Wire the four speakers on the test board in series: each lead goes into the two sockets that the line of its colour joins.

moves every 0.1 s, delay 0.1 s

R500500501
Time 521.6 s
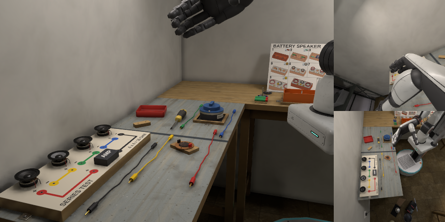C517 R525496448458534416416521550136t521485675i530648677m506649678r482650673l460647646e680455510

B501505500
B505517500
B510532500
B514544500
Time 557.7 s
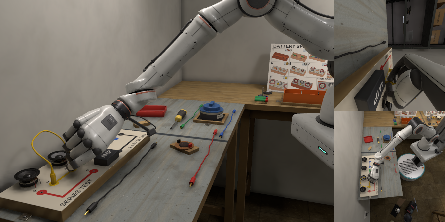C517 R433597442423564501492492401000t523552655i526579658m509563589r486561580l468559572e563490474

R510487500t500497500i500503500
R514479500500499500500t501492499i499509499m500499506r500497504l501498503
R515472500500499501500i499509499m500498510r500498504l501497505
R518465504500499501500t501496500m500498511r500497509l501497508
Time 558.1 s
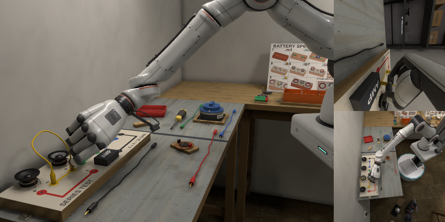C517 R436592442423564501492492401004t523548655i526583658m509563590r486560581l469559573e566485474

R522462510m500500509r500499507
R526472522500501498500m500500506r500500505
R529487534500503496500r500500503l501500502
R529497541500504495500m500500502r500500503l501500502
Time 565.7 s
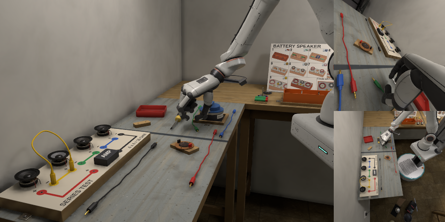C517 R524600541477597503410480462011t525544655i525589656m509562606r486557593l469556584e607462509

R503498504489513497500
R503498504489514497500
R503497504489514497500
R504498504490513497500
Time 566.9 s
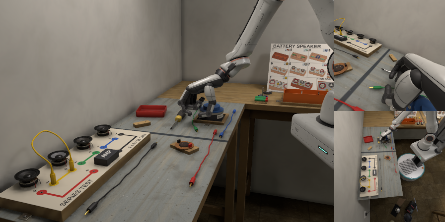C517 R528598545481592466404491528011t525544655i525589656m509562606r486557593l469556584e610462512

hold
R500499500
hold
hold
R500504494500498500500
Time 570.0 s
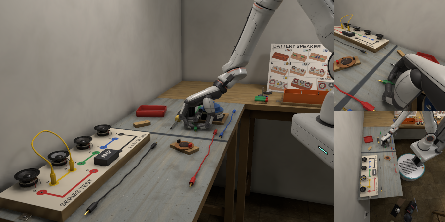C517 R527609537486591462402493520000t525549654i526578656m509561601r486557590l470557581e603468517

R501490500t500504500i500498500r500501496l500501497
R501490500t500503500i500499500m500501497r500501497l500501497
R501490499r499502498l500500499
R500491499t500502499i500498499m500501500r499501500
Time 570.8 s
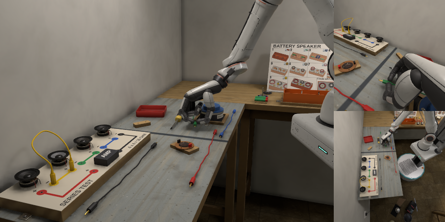C517 R527604537486591462402493520000t525551655i526578657m509562596r486559585l469557577e606465514

R500490499502498502500t501503498i501497498
R500478498505495504500t501504498m500501498r500501498l501501499
R499466497508493506500t501505498i501496498m500501497r500501497l501501498
R498458497510491508500m500501496r500501497l501501497
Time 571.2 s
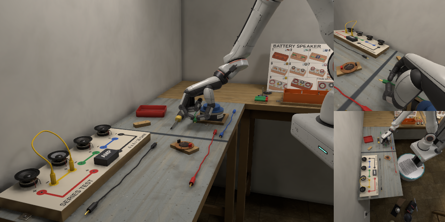C517 R527597537484592466402488515000t525551654i527578657m509563595r486559584l469557576e608463511

R499454496511490509500t500505498i500495498r500501497l500501498
R499453496511490509500t500506498m500500497r500501497l500501498
R499459496510492507500t500507497i501493497r500502498
R499464497509493506500t501508497r500501498
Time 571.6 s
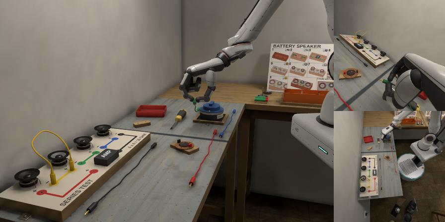C517 R525578536475595479403474498000t525551655i526578657m509563591r486560581l469559573e617455500

R499468498507494506500t501508496i502492496m500501499l500500499
R500473498506495505500t501509496i502491496
R500476498506495504500
R500477498506496504500t501508496i501493496
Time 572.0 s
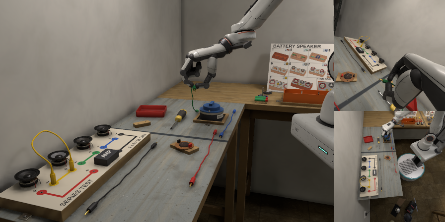C517 R525565536469594488407467486000t525551655i527577657m509564589r486561580l468559572e624451491

R500479498505497504500t500505497i500495497r499501499l501501500
R501479498505497504500t500504498i500496498r499501500
R500479498505496504500l501500500
R500479498505496503500m500499501r500500501l501499501
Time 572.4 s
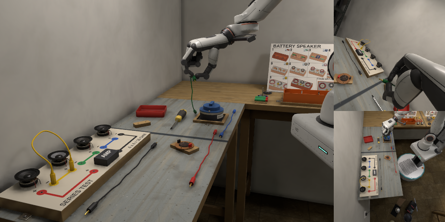C517 R525555536463593495410463478000t525551655i526577657m509564589r485561579l469560572e628449485

R500479498506497503500
R500479498506497504500
R500479498506497504500
R500479499506496504500
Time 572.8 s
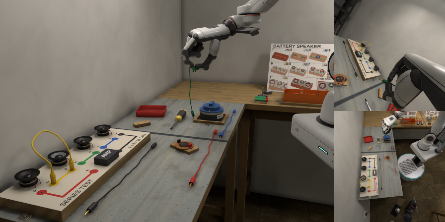C517 R524546535458591501413460470000t525551655i526577657m509563590r486561580l469559573e633448480

R500479498506496503500
R500479498506497503500
R500480498506497503500
R500479498506497504500
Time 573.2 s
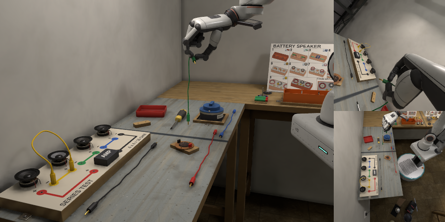C517 R524536535453588507417459462000t525551655i526577657m509563590r486561580l469559573e636448475

R499479495506496504500
R499480491506494503500
R497482484507492503500
R494484476507491503500
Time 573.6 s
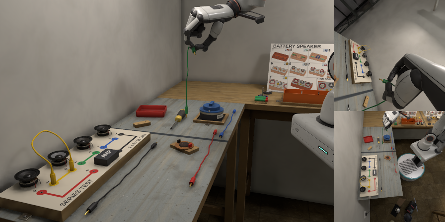C517 R523527532448585512422459452000t525551655i526577657m509563590r486561580l469559573e640448470

R492489469506489503500t501506497
R492492464505487503500
R491495460504486502500r500500499
R490497458504485502500t501507496i501495497m500501499l500500499
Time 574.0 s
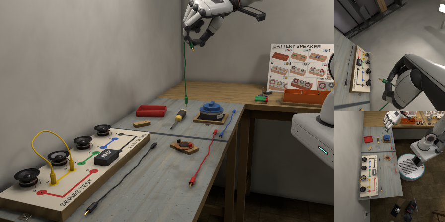C517 R520522518442581511434462436000t525551655i526577657m509563590r486561580l469559573e644448466

R490499457504484502500t501508496i501494497
R490500456503484502500t501509496i502493497
R490500456502484502500t501510495i502492496
R490500455503483502500l501501500
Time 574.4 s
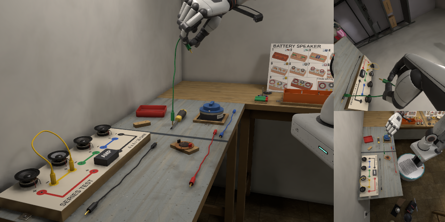C517 R515522498439579503451465420000t526551655i527577657m509564589r486561580l468559572e645448467

R489499456503483502500
R489499456502483503500
R489500457502483503500
R489500456502483503500
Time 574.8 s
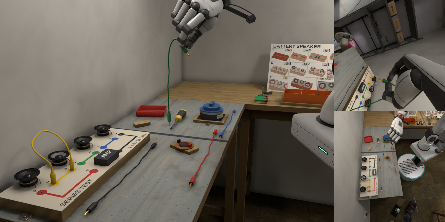C517 R511522478437577492474469409000t526551654i527577657m509564589r486561580l469560572e643448470

R489500456502483503500
R489499455502483503500
R490500457501483504500
R489500456501483504500
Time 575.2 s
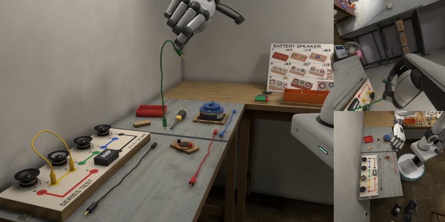C517 R506521457438575480499473404000t526551654i527577657m509564589r486561580l469560572e637448473

R489500457501483504500
R489499457501484504500
R489500458501484505500
R489500458501484505500
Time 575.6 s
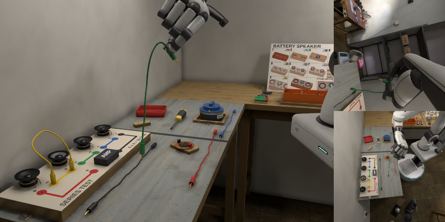C517 R502521437440573467524477406000t526551654i527577657m509564589r486561580l469560572e627449474

R488501457501484505500
R488503458501485505500
R488506459500486505500
R488509461500487505500
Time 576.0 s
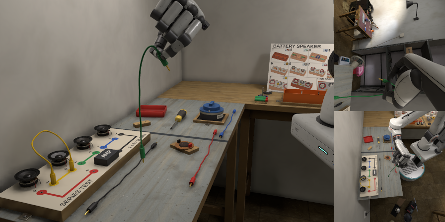C517 R497522417444570456547483413000t526551654i527577657m509564589r486561580l469560572e615451473

R488515465500488503500
R488522471500489502500
R489529482499493499500
R492534492499496497500
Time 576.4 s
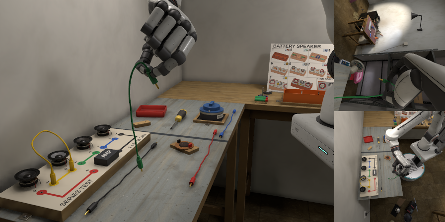C517 R492530402450568447561486422000t526551654i527577657m509564589r486561580l469560572e601456469

R493537500500498495500
R494538505500500494500t501508496i500493497
R494538509500501495500t501506497i500496498r500501499
R492538510500501495500t501505498
